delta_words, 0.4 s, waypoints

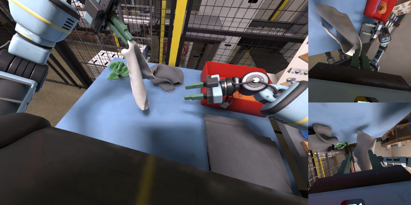R 147 338 297, -87 44 22, -24 0 -97, 50. L -83 146 351, 65 68 -34, 69 -71 -11, 6. Base. Head 14 54. Camera 500, 0 81 58, 100 0 0

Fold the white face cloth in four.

R right 0 tipaway 0 L down 2 tipaway 0 open 2 B500500500
